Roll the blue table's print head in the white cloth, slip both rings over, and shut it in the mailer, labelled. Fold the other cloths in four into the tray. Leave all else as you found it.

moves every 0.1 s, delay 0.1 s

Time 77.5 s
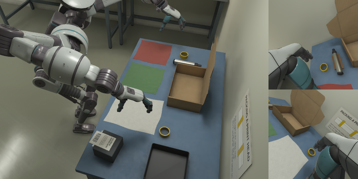C548 R500727420501600500600499506119t521486652i530630654m506630655e368641443 L563716581500600500400500494119t522514652i530370654m506370654e500693685

hold
L501500499500502500500t500497501i500503501m500504500
L502501498500504500500t500493501i500507501m500507500
L505503497500508500500t500490501i500510501m500510500
L507505495500512500500t500489500i500510500m500511500
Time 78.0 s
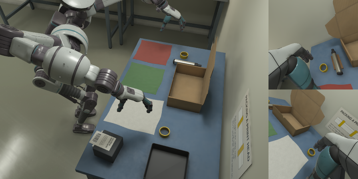C548 R500727420501600500600499506119t521486652i530630654m506630655e368641443 L564717580500600501400500499108t522506653i530378655m506377654e500694685

L509506494500515500500t500490500i500510500m500511500
L510506493499517500500t500490500i500510500m500511500
L510507492499517500500t500490500i500510500m500511500
L510506492499517500500t500489500i500510500m500511500e501509501
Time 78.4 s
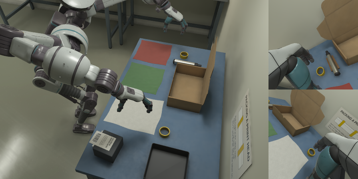C548 R500727420501600500600499506119t521486652i530630654m506630655e368641443 L568719578500600501402500522082t522494653i530391655m506391654e501698686

L510506492500518500500t500496500i500501500m500501500
L511506493500518500500t500484500i500508500m500504500
L510507493499518500500t499500500i500502500
L511507492499518500500t500498500i500504500m500505500
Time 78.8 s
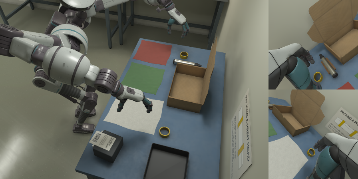C548 R500727420501600500600499506119t521486652i530630654m506630655e369641443 L572721574500600501411500545063t522482653i530399655m506397654e502702685

L510507492499518500500t500493499i500506499m500504499
L510506492499517500500t500500499i500501500m500501500
L510506492499517500500t500502500i500499500e504509493
L510507492500518500500e505508490
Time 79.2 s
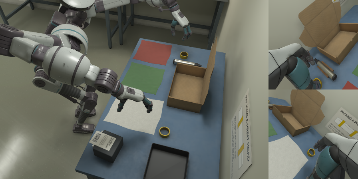C548 R500727420501600500600499506119t521486652i530630654m506630655e369641443 L576724571500600500424500566062t521482653i530401655m506400654e503707682

L511506492500518499500e505508489
L511506492499518499500e505509488
L510507492499517500500
L510507493500517500500
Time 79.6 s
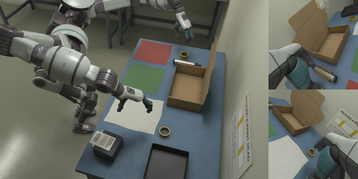C548 R500727420501600500600499506119t521486652i530630654m506630655e369641443 L580727568500600500443500582065t521485653i530400655m506399654e505710677

L510507492500518500500
L511506492500518500500
L510507491500518500500
L510507492500517500500
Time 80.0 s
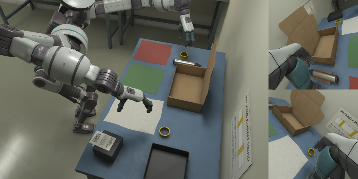C548 R500727420501600500600499506119t521486652i530630654m506630655e369641443 L584729565500600500466500594065t521485653i530400655m506399654e508713669

L510507492500517500500
L510508492500518500500
L510511491500518500500
L510516491500518500500
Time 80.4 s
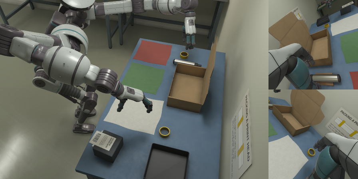C548 R500727420501600500600499506119t521486652i530630654m506630655e369641443 L588732562500600499490501599065t521485653i530400655m506399654e511715657

L510523491501517500500e504501469
L510529491501517500500
L509531491501517500500
L509531491500516500500
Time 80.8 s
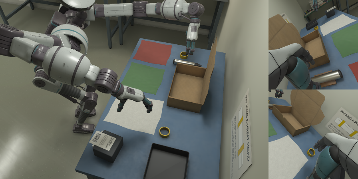C548 R500727420501600500600499506119t521486652i530630654m506630655e369641443 L592743558499600500514500599065t521485653i530400655m506399654e512717644

L508525492500513499500
L505518494501510499500
L502509497501506499500
L501503499
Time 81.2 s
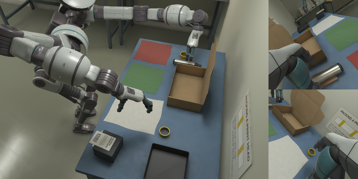C548 R500727420501600500600499506119t521486652i530630654m506630655e369641443 L595751555500600500529500596065t521485653i530400655m506399654e512718633

hold
hold
hold
L500503500
L499507499
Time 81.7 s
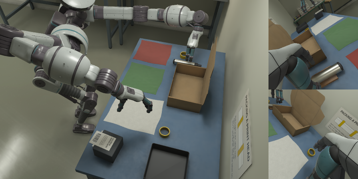C548 R500727420501600500600499506119t521486652i530630654m506630655e368641443 L595751556500600500529500596065t521485653i530400655m506399654e512718633

L498513499
L497517498
L498520498
L499521498
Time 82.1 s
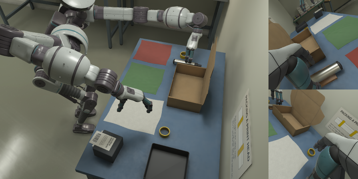C548 R500727420501600500600499506119t521486652i530630654m506630655e368641443 L594757555500600500529500596065t521485653i530400655m506399654e512722634

L499521499
L499520500e500508504
L500514500
L500509501
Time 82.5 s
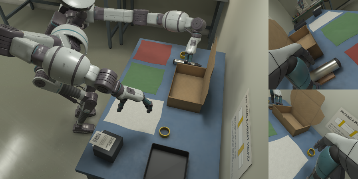C548 R500727420501600500600499506119t521486652i530630654m506630655e368641443 L594765555500600500529500596065t521485653i530400655m506399654e512726635

L500505500
hold
hold
hold
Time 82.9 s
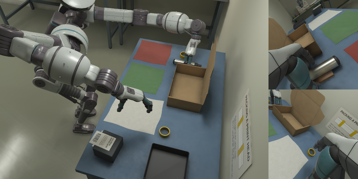C548 R500727420501600500600499506119t521486652i530630654m506630655e368641443 L594766555500600500529500596065t521485653i530400655m506399654e512726635

Lt500498500i500502500m500502500
Lt500495500i500505500m500505500
Lt500495500i500505500
Lt500495500i500505500m500505500
Lt500496500i500505500m500505500
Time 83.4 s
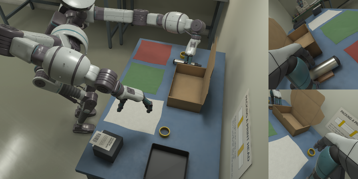C548 R500727420501600500600499506119t521486652i530630654m506630655e368641443 L594766555500600500529500596055t521480653i530405655m506405654e512726635

Lt500496500i500505500m500505500
Lt500496500i500506500m500505500
Lt500496500i500506500m500505500
Lt500496500i500506500m500505500
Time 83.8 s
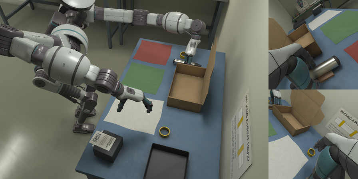C548 R500727420501600500600499506119t521486652i530630654m506630655e368641443 L594766555500600500529500596043t522475653i530412655m506411654e512726635

Lt500496500i500506500m500505500
Lt500496500i500506500m500505500
Lt500496500i500501500m500505500
Lt500495500m500505500
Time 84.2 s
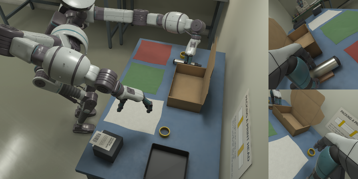C548 R500727420501600500600499506119t521486652i530630654m506630655e368641443 L594766555500600500529500596033t522471653i530417655m506417655e512726635

Lt500495500m500501500
Lt500495499i500505499m500502499
Lt501485496i500512497m500506498
Lt502475492i500518494m500510496
Lt502472491i500519494m500511496
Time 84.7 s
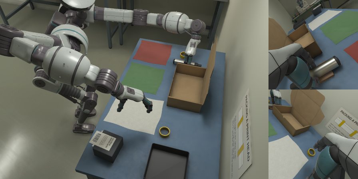C548 R500727420501600500600499506119t521486652i530630654m506630655e368641443 L594766555500600500529500596028t522467653i530419654m506418654e512726635

Lt502472491i500519494m500512496
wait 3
L500496500
L500491501
L500483501
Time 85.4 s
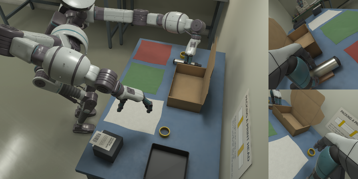C548 R501727420501600500600499506119t521486652i530630654m506630655e368641443 L594765555500600500529500596027t522467653i530420654m506419654e512726635

L500475500
L499469500
L499468500
L498470502500499500500
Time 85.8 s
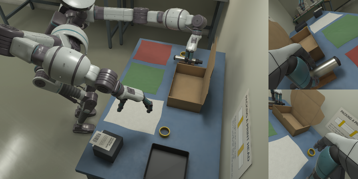C548 R500727420501600500600499506119t521486652i530630654m506630655e368641443 L594755555500600500529500596027t522467653i530420654m506419654e512721635

L497473503500496500500
L493477506500492500500e500495525
L488482509500488501500e498501538
L484485512500485501500e496504547
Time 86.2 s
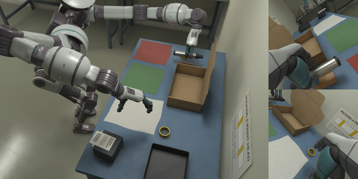C548 R500727420501600500600499506119t521486652i530630654m506630655e368641443 L591746557500600500519500598027t522467653i530420654m506419654e512718643

L482487514500483500500
L481488514499482500500
L480489513499482501500
L480488513499482501500
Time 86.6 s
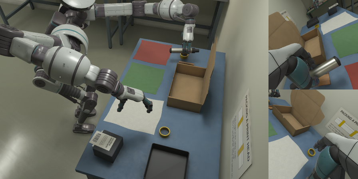C548 R500727420501600500600499506119t521486652i530630654m506630655e368641443 L584742562500600500495500600027t522467653i530420654m506419654e510721662

L481488513500482500500
L482489513500482500500
L484491513499482501500e490495532
L488493513499483501500e490494529
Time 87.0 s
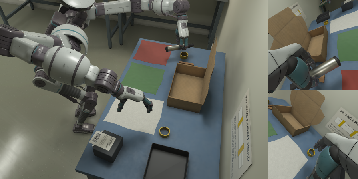C548 R500727420501600500600499506119t521486652i530630654m506630655e368641443 L577738567500600500470500595027t522467653i530420654m506419654e506720676

L491495513499483501500e491494525
L492498512500482500500e491495522
L493498512500482500500e491494521
L493498512500482500500
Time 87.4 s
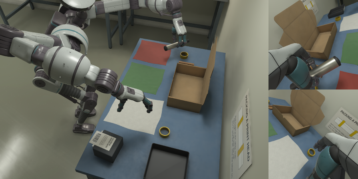C548 R501727420501600500600499506119t521486652i530630654m506630655e368641443 L573737572500600500447500585027t522467653i530420654m506419654e502718685

L493499512500482501500
L493498512500482500500
L494498512500482500500
L494498512500482500500
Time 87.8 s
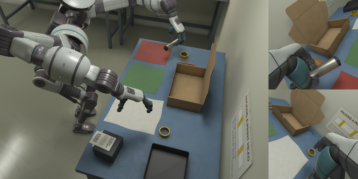C548 R500727420501600500600499506119t521486652i530630654m506630655e368641443 L571737577500600499428501569027t522467653i530420654m506419654e499716692

L494499512500482500500
L493499512501482500500e495491509
L493499512501482501500e496490507
L493497512500482501500e496491507
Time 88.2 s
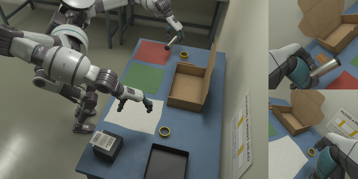C548 R500727420501600500600499506119t521486652i530630654m506630655e368641443 L568738582500600500413500549027t522467653i530420654m506419654e497713695

L494498512500482500500e497494505
L493498512501482500500e497494505
L493498512501482500500e498493503
L493499512501482500500e499493501
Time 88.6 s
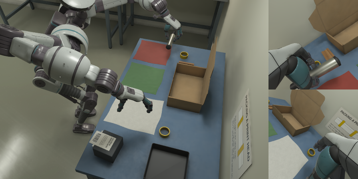C548 R500727420501600500600499506119t521486652i530630654m506630655e368641443 L566737587500600499403500525027t522467653i530420654m506419654e496711697

L494499512501482500500e499493501
L494499511500483500500e499493501
L494498510500485501500
L495499508501488501500
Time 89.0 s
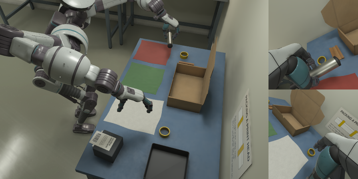C548 R500727420501600500600499506119t521486652i530630654m506630655e369641443 L563738592500600499400500502027t522467653i530420654m506419654e496709698

L497498505501492500500
L498499502501496500500
L499498501
hold
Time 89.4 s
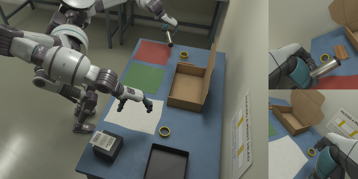C548 R500727420501600500600499506119t521486652i530630654m506630655e368641443 L562737593500600500400500494027t522467653i530420654m506419654e496708697

L500498500500500500500
L500499500
B499499499
B496496497
B492492494
B488487491
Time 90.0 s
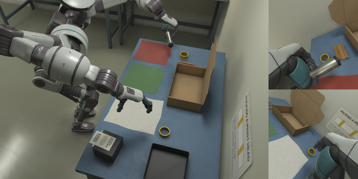C548 R499727419501600500600499506119t521486652i530630654m506630655e366641441 L562738592500600500400500494027t522467653i530420654m506419654e495708695

B484482488
B480478485
B475475482
B472471479
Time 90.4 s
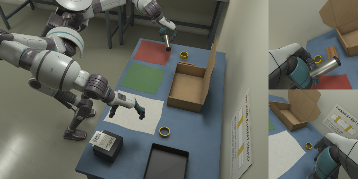C548 R487727407501600500600499502119t521486652i530630654m506630655e354641433 L556738577500600500400500498027t522467653i530420654m506419654e493708681

B469468477
B467465475
B464464474
B463462473
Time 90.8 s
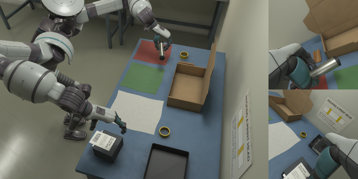C548 R463727386501600500600499496119t521486652i530630654m506630655e331641420 L543738551500600500400500505027t522467653i530420654m506419654e487708659

B461461472
B461460471
B460459470
B461460471
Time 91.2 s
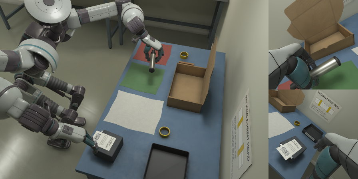C548 R433727363501600500599499488119t521486652i530630654m506630655e303641408 L525738522500600500401500512027t522467653i530420654m506419654e478708632

B462461472
B463462473
B465464474
B467466476
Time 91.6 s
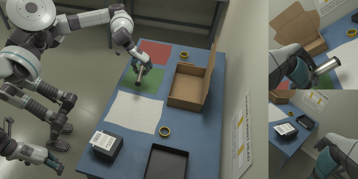C548 R401727342501600500598499480119t521486652i530630654m506630655e276641397 L505738493500600500402500520027t522467653i530420654m506419654e467708608

B470469478
Lt503471491i499518495m501511496 B474472480
B477476482
B481480485
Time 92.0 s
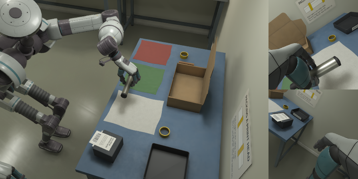C548 R375727328501600500597499474119t521486652i530630654m506630655e255641391 L488737472500600500403500526027t522467653i530420655m506419654e458708590

B485484489
B489488492
B493493495
hold
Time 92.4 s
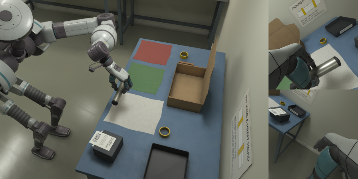C548 R362727322501600500596499471119t521486652i530630654m506630655e245641389 L480737462500600500404500529027t522467653i530420655m506419654e453708583

hold
hold
hold
hold
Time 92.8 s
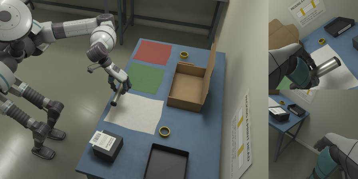C548 R362727322501600500596499471119t521486652i530630654m506630655e246641389 L480738463500600500404500529027t522467653i530420655m506419654e453708583

hold
hold
hold
hold
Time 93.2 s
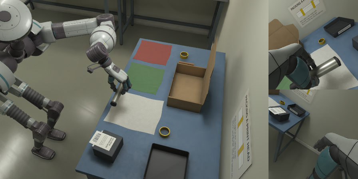C548 R361727322501600500596499471119t521486652i530630654m506630655e245641389 L479737462500600500404500529027t522467653i530420655m506419654e453708583

R499497500e505489504 L499495500e501509497
R499490500e513471510 L499487500e501518492
R499481501e519456514 L499479500e500520488
R500473501e521452515 L500473501e498516486
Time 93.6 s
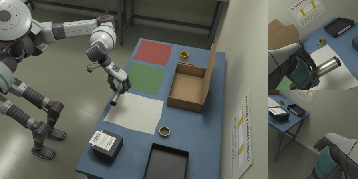C548 R361724322501600500596499471119t521486652i530630654m506630655e250632392 L479734462500600500404500529027t522467653i530420655m506419654e454713580

R499470501500500499500e519454514 L500470501500500499500e497511484
R499472500e516459511 L499471499e497505485
R499477499e513464507 L499475499e496500488
R499478499e513466506 L499477499500500500500e496498488
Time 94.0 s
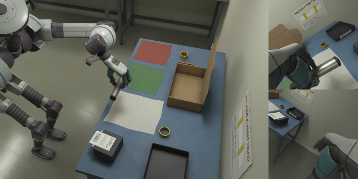C548 R361713322502600499596498471119t521486652i530630654m506630655e256615396 L479723462501600500404501529027t522467653i530420655m506419654e452716575

R500479500e513467506 L500478500e495498489
R500478501e515466507 L501477500e495500487
R500480501e516467506 L500480500e494503485
R500485500500500501500e514471502 L500486500e493507485
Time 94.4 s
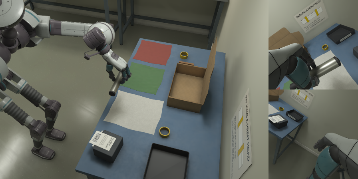C548 R361704322502600499596498471119t521486652i530630654m506630655e262601399 L480714462500600500404501529027t522467653i530420655m506419654e450716570

Re509484499 Le493514486
R500500499 L500500499
L499501499501500501500
hold
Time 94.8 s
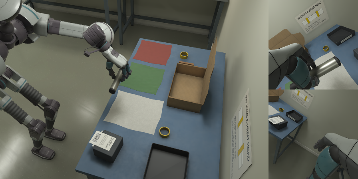C548 R361702322500600500596500471119t521486652i530630654m506630655e264597399 L480713462500600500404500529027t522467653i530420655m506419654e448720566

L500496501500500500500
hold
L500501500e500499504
L500507499e501494509
